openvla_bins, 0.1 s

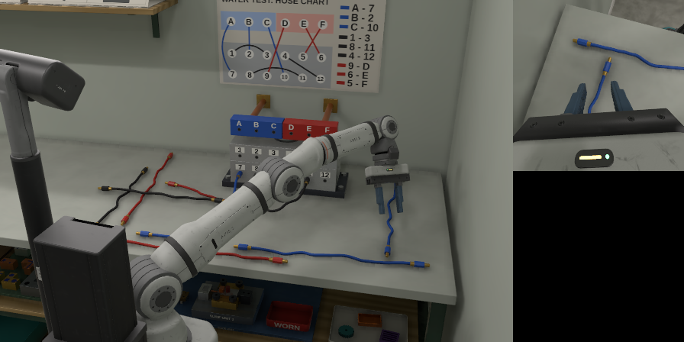R 370 106 1580, 8 99 -10, -99 7 -13, 41. Base. Camera 1739, -1 -90 -44

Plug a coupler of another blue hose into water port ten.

127 129 124 128 134 131 82 128 128 128
